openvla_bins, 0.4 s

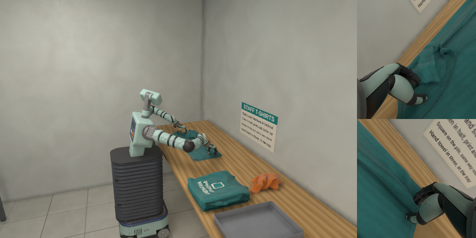R 294 307 2079, 6 95 32, 95 -15 26, 30, tips 12 19 105, 18 61 105, 3 61 105. L 52 153 2500, 12 93 34, -95 21 -24, 31, tips 13 -18 105, 18 -61 106, 3 -62 105. Base. Camera 960, -1 -95 -31

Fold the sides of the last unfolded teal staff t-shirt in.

97 131 119 126 126 135 92 128 128 128 128 128 128 128 128 128 131 105 113 125 124 139 78 128 125 128 128 130 128 128 129 128 128 128 128
